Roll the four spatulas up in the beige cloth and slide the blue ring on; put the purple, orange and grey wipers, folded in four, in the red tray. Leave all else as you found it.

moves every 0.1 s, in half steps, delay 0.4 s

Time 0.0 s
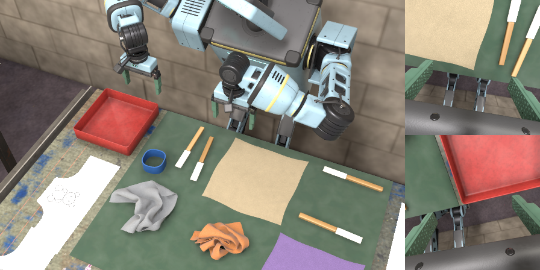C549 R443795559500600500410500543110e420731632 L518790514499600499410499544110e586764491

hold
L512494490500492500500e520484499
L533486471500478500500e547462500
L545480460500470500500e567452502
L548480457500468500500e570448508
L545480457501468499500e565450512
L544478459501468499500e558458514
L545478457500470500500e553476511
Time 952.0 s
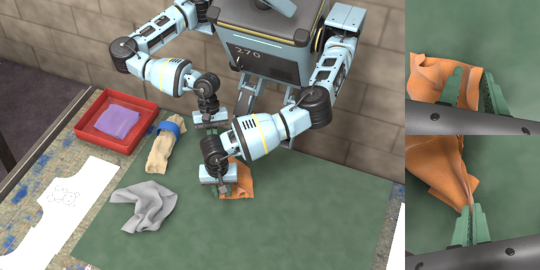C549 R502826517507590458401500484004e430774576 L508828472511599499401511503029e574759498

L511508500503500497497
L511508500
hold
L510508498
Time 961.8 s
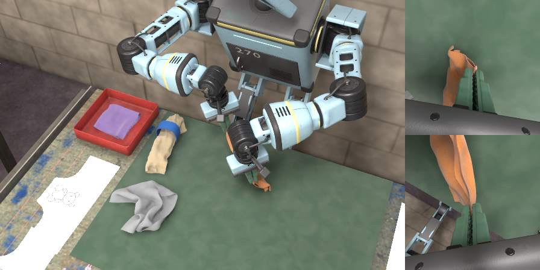C549 R513810523518598499407517468004e439766566 L530810472516598506407517468003e595746493

R479514494501500499500 L479514494
R479516494 L480516492
R480516492500500497500 L480516492501500499500
R480516492 L478516491
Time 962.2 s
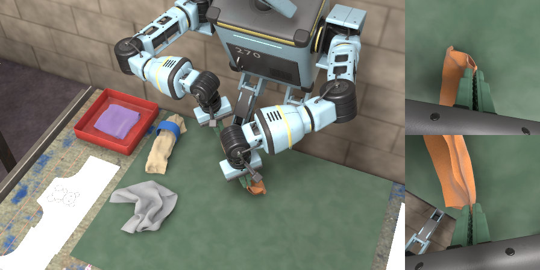C549 R508814521520598499407518468004e436768569 L525813471517598506407518468003e589749494

R479516494e490502510 L478516491
R481516494 L481516494499500499500
R484516493 L483516495
R483516495501500499500 L484516493
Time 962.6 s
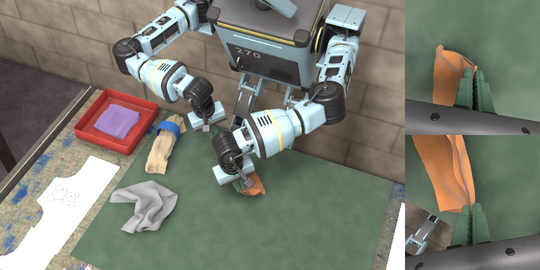C549 R503817520521598500407520468004e434770571 L521817469519598507407520468003e582752495

R483516495 L486516495
R486518495 L484516496
R486518495 L483518495
R483516495 L484518493
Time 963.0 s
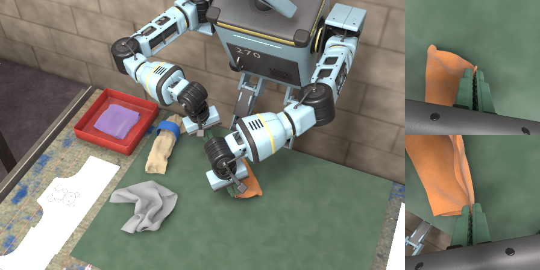C549 R499821518521598500407520468004e433771573 L517820468520598507408521468003e575756497

R484514496 L484514493
R491510497 L490508496
hold
hold
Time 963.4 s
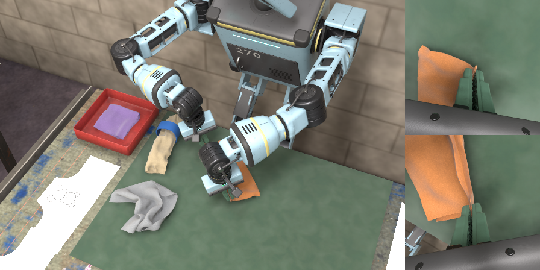C549 R496825517522598500407521468004e432774574 L513824467520598507408521468003e570759499

hold
L500500500
hold
R500500500500500500514 L500500500500500500506
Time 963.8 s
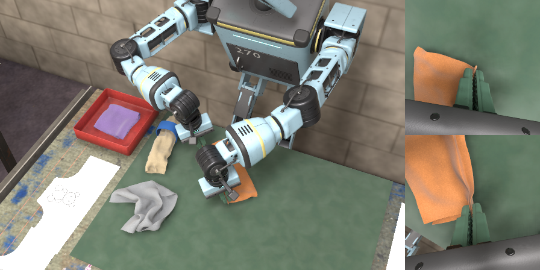C549 R494826516522598500407521468004e431775575 L511826466520598507408521468003e566761501

R500500500499500501506
R499502499499500501509 L499502499500500503504
R499502499500500503500 L497502500
R499500499500500503504 L497502500500500503504e503492500
R499500499497500503500 L497500500499500504500
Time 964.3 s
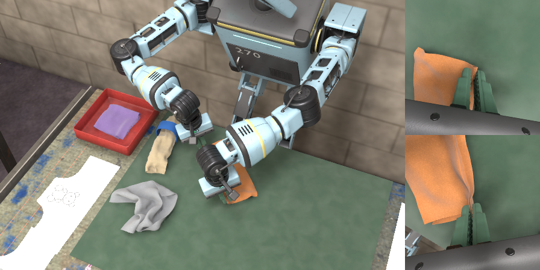C549 R494826516521598500407520468011e431775575 L511826466520598507408521468008e567761501

R496500499499500504500 L496500499
R491500497499500507500 L491502497497500506500
R486502495496500510500 L487502496496500510500
R483502495496500510500 L486500495496500510500
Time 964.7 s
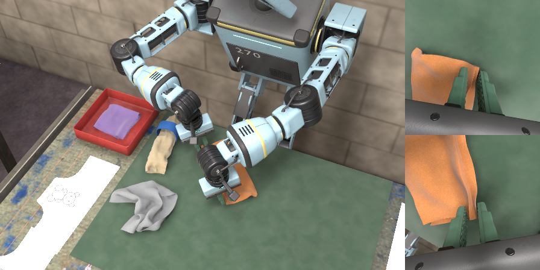C549 R494827516520598500407519468017e432774575 L511826466518598507407519468015e567761501

R483500495496500510500 L484500493496500510500
R483500495496500510500 L483502495498500511500
R486502495496500510500 L483502495498500511500
R484502493498500511500 L484502493495500511500
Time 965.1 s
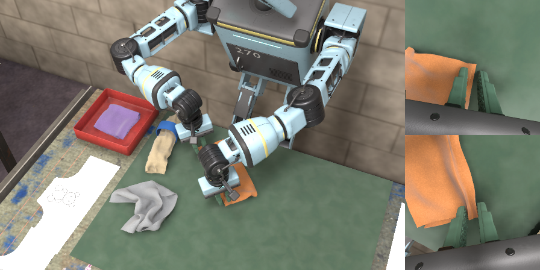C549 R491827515514599497406512468017e432773574 L509826465512599504406513468015e569760500

R486498495498500511500 L486500495496500510500
R490488496496500510500 L491488497497500509500
R496478499496500507500 L496478499497500509500
R500474500497500506500 L499474499499500507500
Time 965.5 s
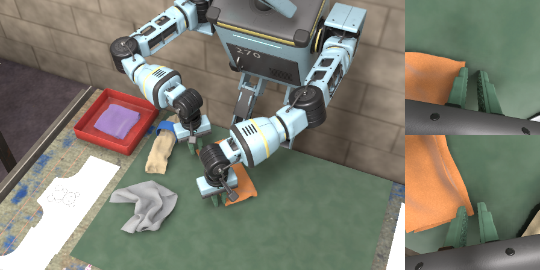C549 R488827514507600495406505467017e431772574 L505826464505600502406505468015e570760499

R500476497499496504505e503476494 L500476500497502506506
R503480491499482501500 L511480505497516503500
R507486487499470499506 L523484511497530500511
R509486484500466497500 L530486512497534497500e532478489
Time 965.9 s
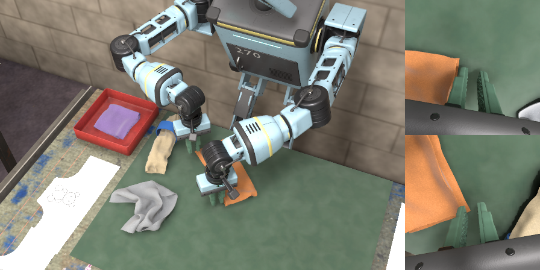C549 R486824514499600492405497468017e432769574 L503823463497600499405497468015e573759498

R509486484500464497506 L529488513497536497505
R509488484500464497500 L527488512496536499500
R509490484500466497505 L526488513496534499506
R509486484498466496500 L527486512497534497500
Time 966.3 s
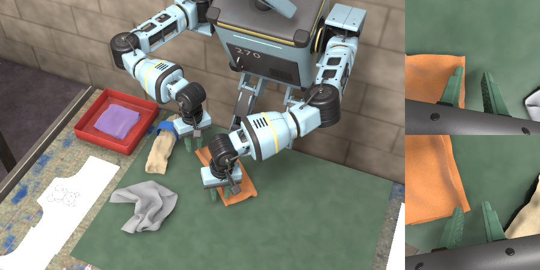C549 R486820512499600491410495456028e432766572 L506819464495600497402495479027e579755496

R509486484498464496506 L529486513497536497506
R509488484500464497500 L529486513497534497500
R509488484500466497506 L527488512497534497506
R511486485498466496500 L527488512497536497500e530484498
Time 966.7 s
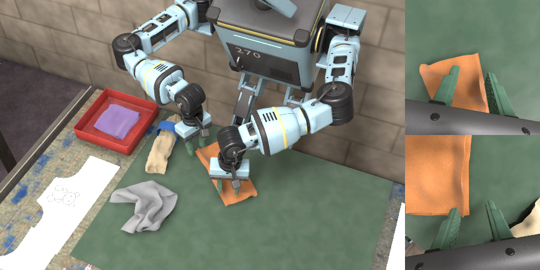C549 R489817508504600492428497431039e434765571 L513816467496600495401496510038e587751494

R509490484500466497500 L525490515499534499500
R509500484501466499500e516496485 L516498526500532500500
R515508481499466499503e519498485 L508510538499532501503
R515512481499468499500 L503514541499532501500
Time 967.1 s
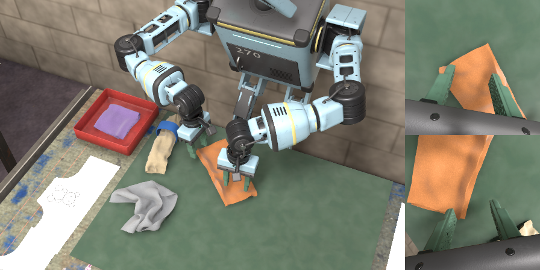C549 R491814504509599493449499414051e437765568 L519813470496600493407499536050e595749493

R514514483500468500500 L503514541500534500500
R512516481500468500500 L504514542500532500500
R513512480500468500503 L504512539500532503503
R515512481499468501500 L504512542500532503500
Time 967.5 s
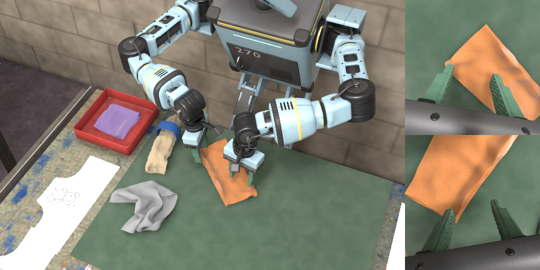C549 R494814501512599496473500404054e440765565 L522814476494600492419500559053e601747492

R515514481497470500500 L506512541499532501500
R514514483499468499500 L503514541499532501500
R512512481500468500504 L503514541500532500503
R513512480500468500500 L504512542500532500500e503498500
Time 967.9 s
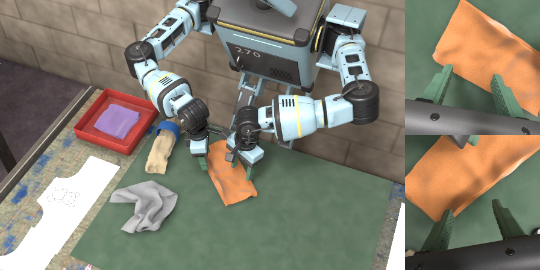C549 R497817496512599500498500400057e446766561 L523817486491599494436500577056e604749492

R514512483500472500500 L504510537501528501500
R507506490499484501500e515494490 L502506521501516501500
L500502506
R500500500
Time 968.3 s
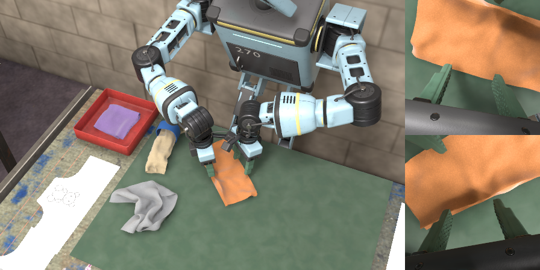C549 R499820493512599502520500402061e452768557 L524819494490599494455500589059e605750491

L500500500500500500500
R500502500500500500504 L500502500500500500504
R501510499500496500500 L496510502501496499500
R503518500499492501504 L490518502500492497504
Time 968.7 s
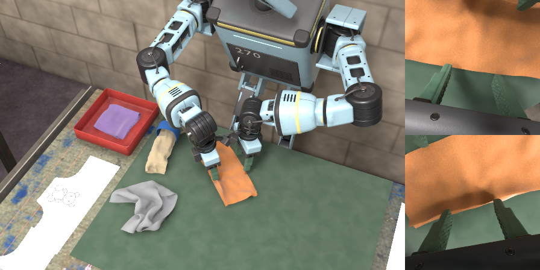C549 R501821490511599504533500406061e455768555 L524821499488599496467500594059e606750491

R503522500499490501500 L489522500500490497500
R501520499499492501500 L490520499501492499500
R501514499 L494514500500496500500
R501510499 L497510500
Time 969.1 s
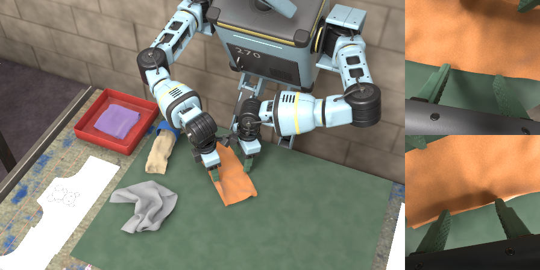C549 R501823490511599504535500406068e456768555 L523822499489599496465500594067e605751491

R500510500 L500510500
R500510500 L500510500
R499514501 L500510500
R499516501 L500510500
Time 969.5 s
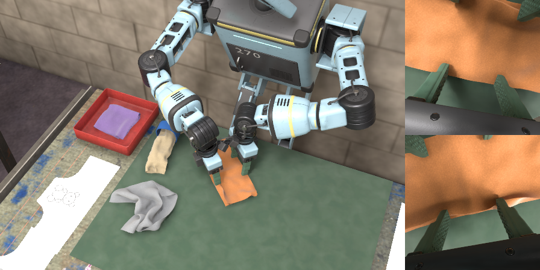C549 R502826490510599504539500408068e456770555 L522826499490599496461500592067e602753491

L500508500
hold
hold
R500502500500500500496 L500508500501500499496
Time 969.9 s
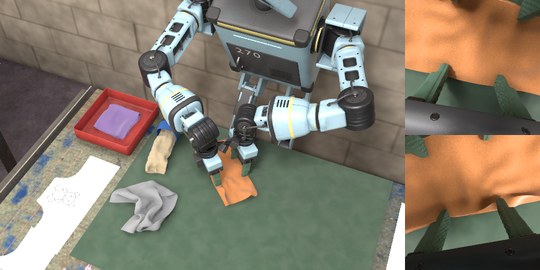C549 R502828490510599504539499408068e457771555 L522828499490599496461500592067e601754491

hold
hold
R500502497 L501508499501500501500
R500502497500500500496 L501508499501500501497
L500508500
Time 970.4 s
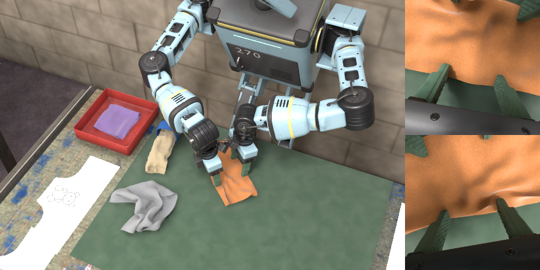C549 R502829490510599504539500408066e457772555 L522828499491599495461501592064e601754491

hold
R500502500500500500497 L500508500500500500496
hold
hold
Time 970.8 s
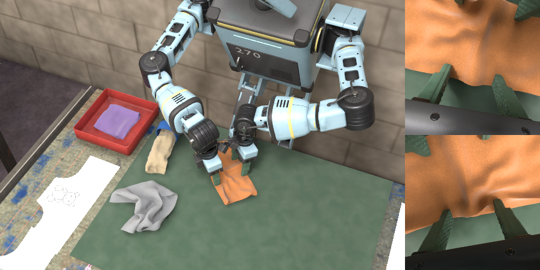C549 R502829490510599504539500408061e457772555 L522828499490599496461500592061e601754491

R501502499499500499496 L500508500503500500496
hold
hold
hold
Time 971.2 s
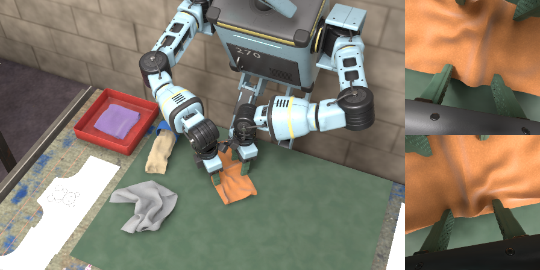C549 R502829490509599504539500408058e457772555 L522828499490599495461501592057e601754491

R499502499500500500497 L500508500500500500496
hold
hold
hold
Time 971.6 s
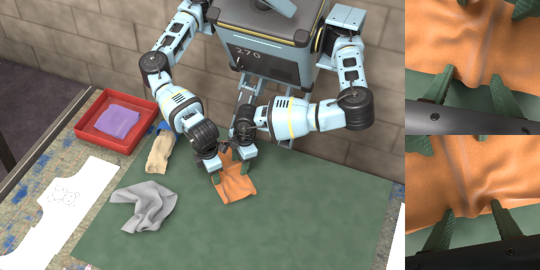C549 R502829490510599504539500408054e457772555 L522828499491599496461500592054e601754491

R501502499500500500496 L501508501501500501497
hold
hold
hold
R499502499500500500497 L500508500501500499496
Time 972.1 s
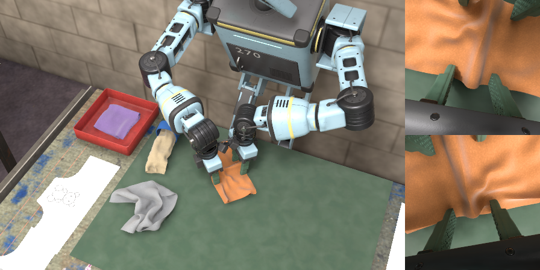C549 R502829490510599504539500408051e457772555 L522828499491599495461501592050e601754491

hold
hold
hold
R501502499499500499496 L501508501501500501496
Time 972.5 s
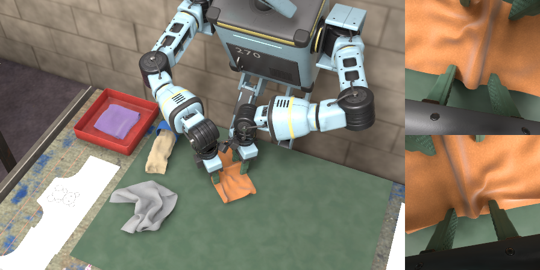C549 R502829490510599504539500408047e457772555 L522828499490599495461500592047e602754491

hold
hold
hold
R500502500500500500497 L500508500501500499496
hold
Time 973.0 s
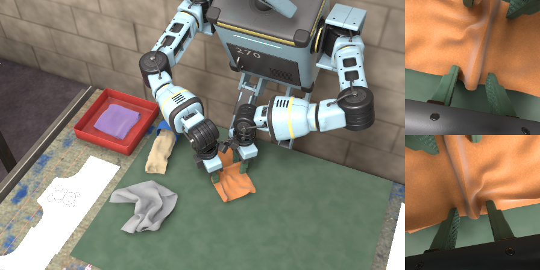C549 R502829490510599504539500408040e457772555 L522828499490599495461500592040e601754491

hold
hold
R500502497500500500496 L501508501501500501496
hold
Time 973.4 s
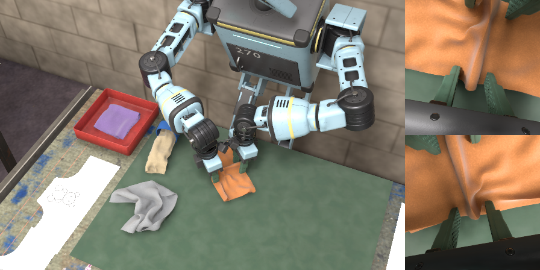C549 R502829490510599504539500408037e457772555 L522828499491599495460501592037e601754491

hold
R500502500
R500502500500500500497 L500508503501500499497
R500502500500500500497
L500508500
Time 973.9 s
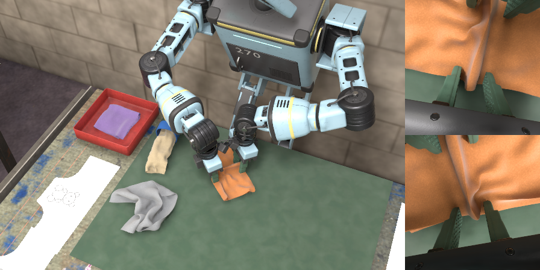C549 R502829490510599504539500408033e457772555 L522828499490599495460500592033e602754491

hold
R500502497500500500496 L501508501500500500496
hold
hold
R500502500499500499497 L500508500503502500496
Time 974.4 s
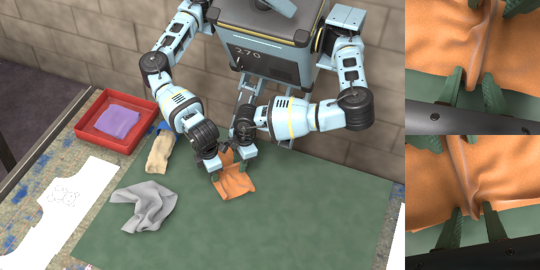C549 R502829490510599504539500408031e457772555 L522828499491599495460500592030e601754491

R500502500499500499497
hold
R499502499500500500496 L500508500500500500497
L500508500500500500497
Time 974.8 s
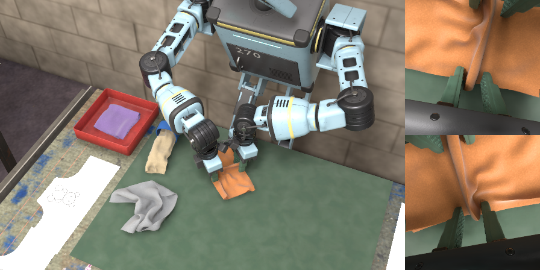C549 R502829490510599504539500408027e457772555 L522828499490599495460501592026e601754491

hold
hold
R501502499500500500496 L501508501501500501495
hold
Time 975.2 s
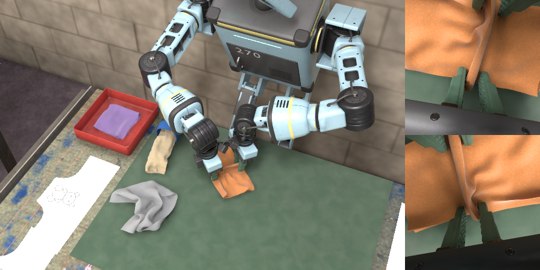C549 R502829490510599504539500408020e457772555 L522828499490599496461500592020e601754491

hold
hold
R499502499500500500495 L500508500501500499496
hold
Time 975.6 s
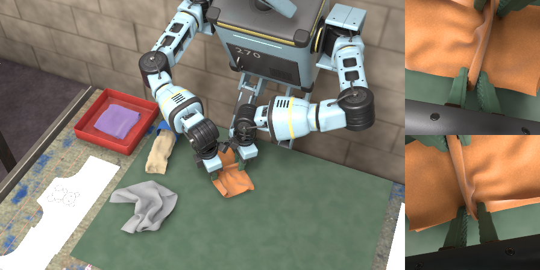C549 R502829490510599504539500408016e457772555 L522828499490599496461500592015e602754491

hold
hold
R501504499500500500497 L500508503500500500497
L500508503500500500497
L500508500
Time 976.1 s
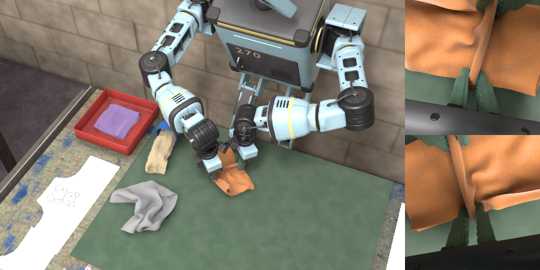C549 R502829490510599504539500408012e457772555 L522828499490599496461500592012e601755491

hold
R500504500500500500496 L500508500501500501497
hold
hold
R500506497 L500508500501500499500
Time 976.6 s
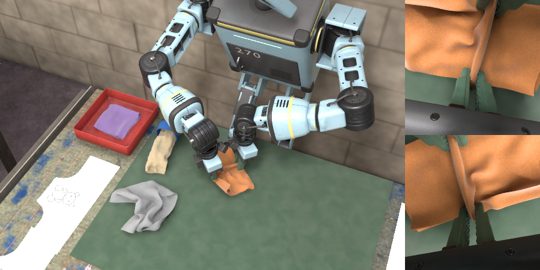C549 R502829490510599504539500408010e457772555 L522828499490599495461501592009e601754491

hold
L501508499500500500490
hold
hold
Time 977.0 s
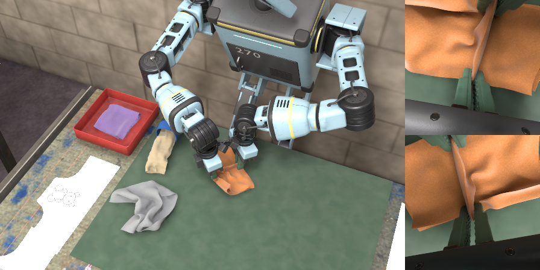C549 R502828490510599504539500408008e457772555 L522828499490599496461500592005e602755491

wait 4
R500500497 L501500499e496492502
R500494497 L501494499
R500490500 L501490499
R500488500 L500486500
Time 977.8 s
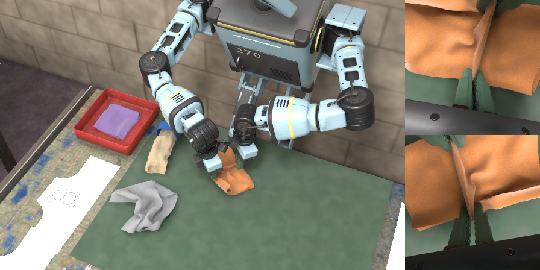C549 R502828490510599504539500408008e457772555 L521828499490599496461500592004e601755491

R500474500 L500474500
R500464500 L500464500
R499460499500500500490 L500460500
R500462500501500499500 L500462500
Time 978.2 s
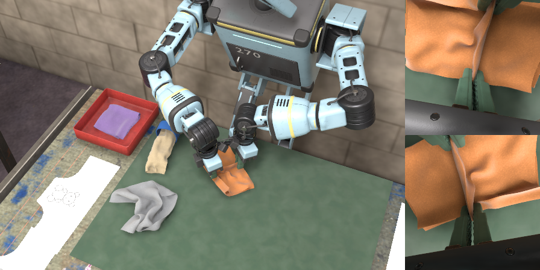C549 R502827490510599504539500408006e457771555 L522827499490599496461500592004e602753491

R500462500 L500462500
R500460500e499474501 L500460500499500501500
R500460500e500472500 L500462500
R500462500501500499500 L500462500
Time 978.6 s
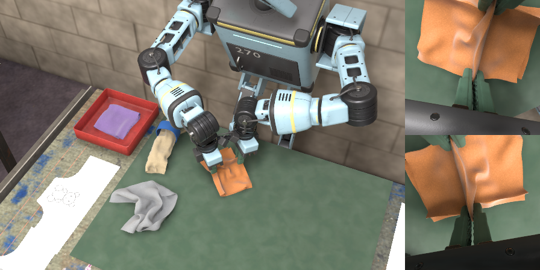C549 R502820490510599504539500408005e457767555 L522819499490599496461500592004e603750492

R499462499 L500460500501500501500e503476506
R497462500 L499462499501502501500
R489466506500508500500 L491468497500510500500
R479474511501518499500 L481474496500518500500
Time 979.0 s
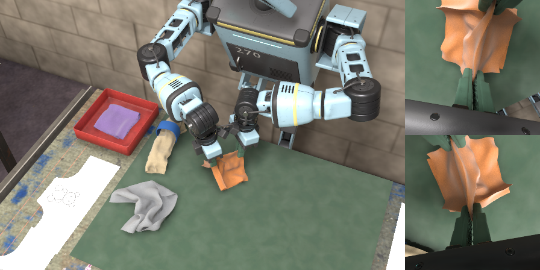C549 R502812490511599504539500408005e456762554 L522812499489599495461501592004e604746492

R475476512500522497500 L476476497500520503500
R476476514501522499500 L476476497500522503500
R478476512501522499500 L479476496500522503500
R478478512501522499500 L480478495499522501500
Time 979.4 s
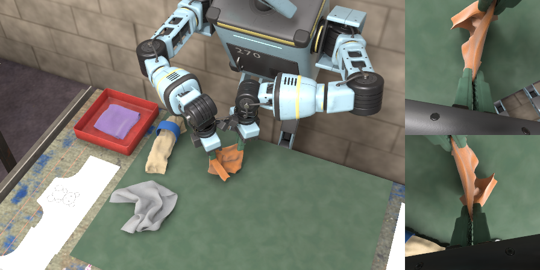C549 R501803491511599504537500407005e456759555 L521802499489599496464500593004e604742493

R476476514501522499500 L479478496499522501500
R475476512501522499500e475482521 L479476496501522501500
R475476512501522499500 L477476495501522501500
R478476512501522499500 L477476495500522503500
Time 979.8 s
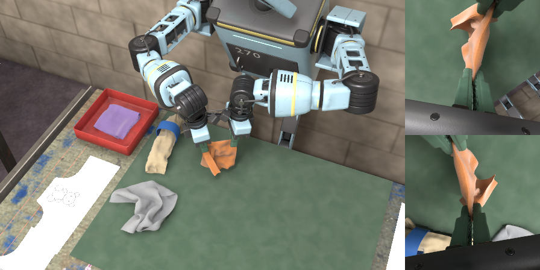C549 R495797493513599502520499402005e450757558 L516797498487599498480500598004e601741494

R478478512501522499500 L479478496499520501500
R476476514499522499500 L477476498499520501500
R469480518497520500500 L470480502497520503500e473488508
R463486522494518500500 L461486507494520503500
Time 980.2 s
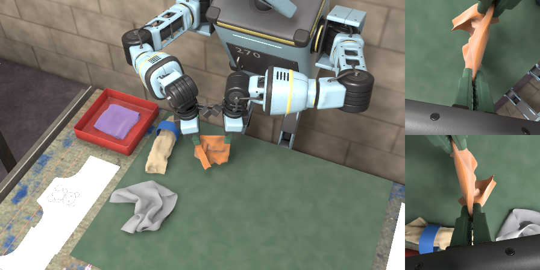C549 R490792496515599500503500400005e445753562 L511791497485599500497499600004e597740494

R458488524494518500500 L457488511492520503500
R461488524494518500500 L457488511494518503500
R463486522493518502500 L458486510494518503500
R461486524493518502500 L458486510493518504500
